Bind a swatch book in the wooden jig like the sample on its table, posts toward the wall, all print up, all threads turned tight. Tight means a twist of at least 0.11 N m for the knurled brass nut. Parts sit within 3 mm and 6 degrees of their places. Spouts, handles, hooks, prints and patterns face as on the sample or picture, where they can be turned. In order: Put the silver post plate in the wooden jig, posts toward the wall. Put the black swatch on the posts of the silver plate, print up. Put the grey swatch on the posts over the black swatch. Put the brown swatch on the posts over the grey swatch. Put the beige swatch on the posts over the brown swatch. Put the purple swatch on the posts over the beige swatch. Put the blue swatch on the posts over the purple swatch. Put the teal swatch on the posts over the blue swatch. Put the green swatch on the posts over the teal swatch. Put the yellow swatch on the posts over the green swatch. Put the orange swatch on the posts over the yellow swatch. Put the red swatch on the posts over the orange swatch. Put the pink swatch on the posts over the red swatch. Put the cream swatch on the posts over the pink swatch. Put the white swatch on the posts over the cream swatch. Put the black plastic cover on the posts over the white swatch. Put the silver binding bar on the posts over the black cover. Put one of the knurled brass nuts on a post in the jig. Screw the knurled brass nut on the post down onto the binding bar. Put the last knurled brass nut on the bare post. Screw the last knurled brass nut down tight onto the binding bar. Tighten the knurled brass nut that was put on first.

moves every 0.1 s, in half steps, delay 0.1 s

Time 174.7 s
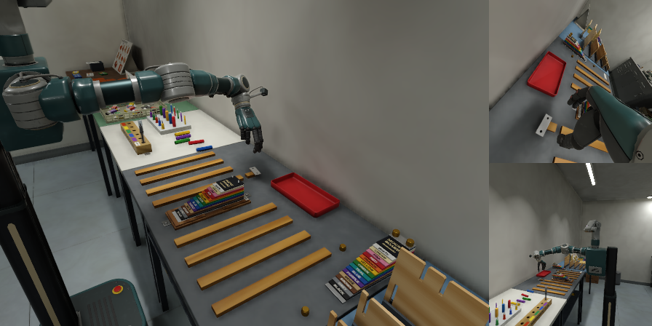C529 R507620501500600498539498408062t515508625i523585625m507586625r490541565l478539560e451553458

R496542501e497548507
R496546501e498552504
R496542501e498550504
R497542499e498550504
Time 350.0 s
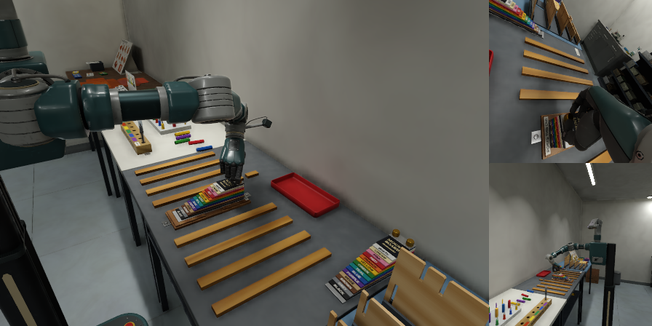C529 R495630455499600498493498400005t517532607i518560608m506544574r490541566l478539559e481549409

Rt500498499i500499499
Rt501506497i501495497m500500498r500500499l501500499
Rt501513494i502489493m500500497r500500497l501500497
Rt502517492i503485491m500500497
Rm500500497r500500497l501500497
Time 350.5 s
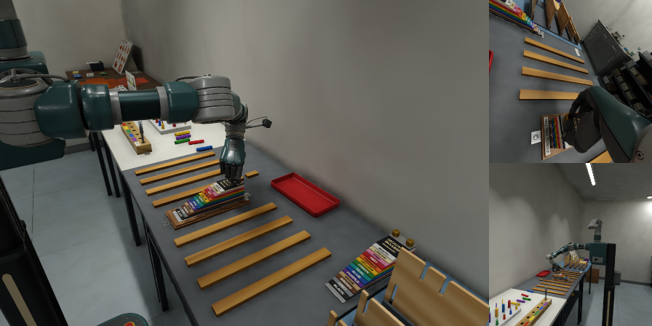C529 R495630455499600498493498400005t517532606i518559608m507544573r490541565l479539559e481549409

Rt502517491i504483489m500500497r500500497l501501497
Rm500500497
Rm500500497r500500497l500500498
Rm500500497l500500498
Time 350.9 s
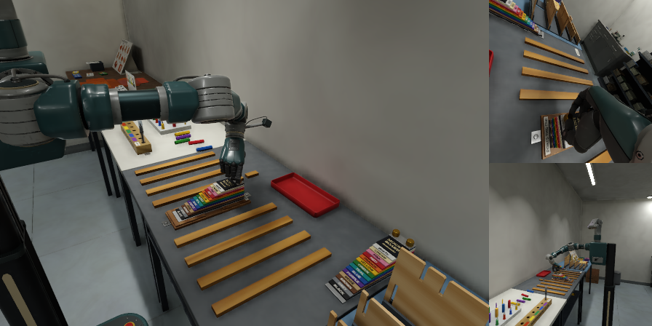C529 R495629455499600498493498400004t518533606i518559608m507544569r490540561l479540555e481549409

Rm500500497r500501497l500500498
hold
R497500499500502500500m500500497r500501498l500501499
R498500501500518500500
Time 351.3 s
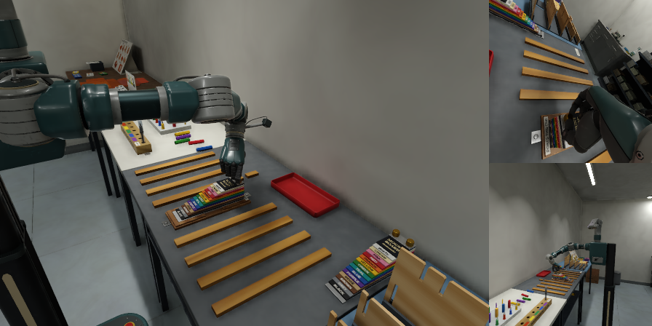C529 R495629455499600498493498400004t518533606i518559608m507544565r490541558l479540552e481549409

R497500502499538498500
R497500502499552498500m500501499r499501499l500501499
R497500502500558500500
R498502501500564500500
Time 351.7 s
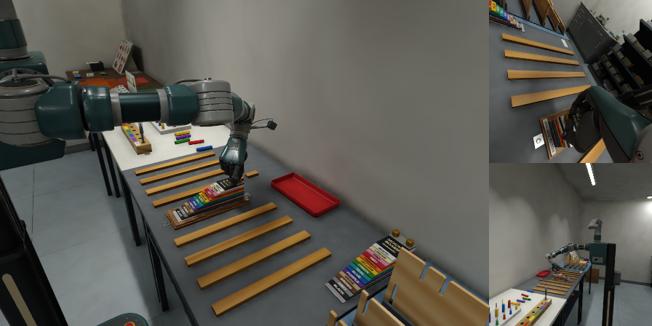C529 R495629455500600498472498404004t517533606i518559608m507544563r490542557l478541552e480551410

R498502501499568498500
R498502501499570498500
R498502501502568499500
R498502501502562499500
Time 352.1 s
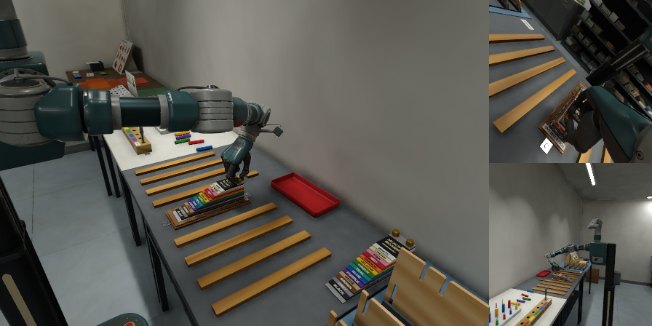C529 R495629456499600498428498431004t516533606i518559608m507545563r490542556l478541551e481555408

R498500501500552500500
R498500501500532500500
hold
hold
